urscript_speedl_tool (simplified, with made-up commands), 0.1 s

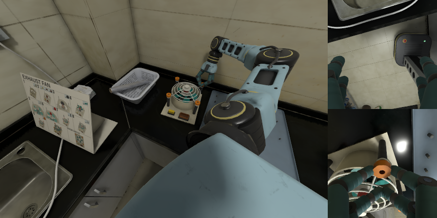R 238 445 557, -21 95 -25, 75 0 -66, 19, tips 19 -18 130, 19 18 130, -19 5 126, -19 -5 126. L -396 269 -247, 0 100 0, 67 0 74, 112, tips 19 66 131, 19 -66 131, -19 -66 131, -19 66 131. Base. Head -48 51. Camera 565, 0 78 62, 100 0 0

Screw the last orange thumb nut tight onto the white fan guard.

right: speedl(in_tool([-0.003, -0.005, -0.005, 0.23, 0.01, 0.67]), a=5)
right: rq_move(245)
right: set_thumb([0.000, 0.000, 0.000])
right: set_index([0.000, 0.000, 0.000])
right: set_middle([0.000, 0.000, 0.000])
right: set_ring([0.000, 0.000, 0.000])
left: speedl(in_tool([-0.004, -0.001, 0.000, 0.00, 0.00, 0.00]), a=5)
left: rq_move(0)
left: set_thumb([0.000, 0.000, 0.000])
left: set_index([0.000, 0.000, 0.000])
left: set_middle([0.000, 0.000, 0.000])
left: set_ring([0.000, 0.000, 0.000])
set_base([0.000, 0.000, 0.00])
set_head([0.00, 0.00])
